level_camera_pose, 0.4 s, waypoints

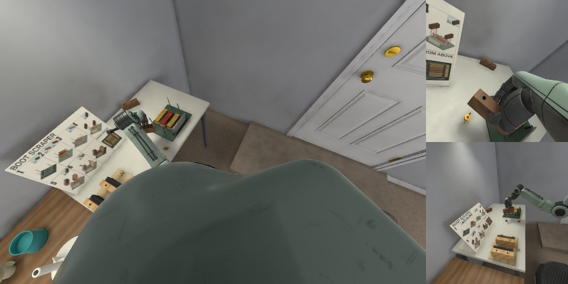R -429 713 471, -2 100 3, -33 -3 94, 23, tips 20 34 149, 26 78 150, 5 76 149, -16 74 145. Base. Camera 890, 0 89 46, 100 0 0
R393678368498600503467497594023t500500500i500500500m500500500r500500500 B500500500

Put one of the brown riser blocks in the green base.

R401671381501600504511496599009t501535486i500478493m500492496r501495498
